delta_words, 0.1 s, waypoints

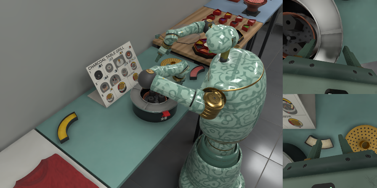R 120 989 1470, -35 92 17, 44 0 90, 49. L 189 1029 1204, -19 93 30, 86 1 50, 81. Base. Camera 1130, 0 67 74, 100 0 0

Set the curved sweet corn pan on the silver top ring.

R left 1 down 8 near 8 tipnear 1 ccw 8 tipright 1 L left 2 up 25 near 1 tipaway 0 B500499501
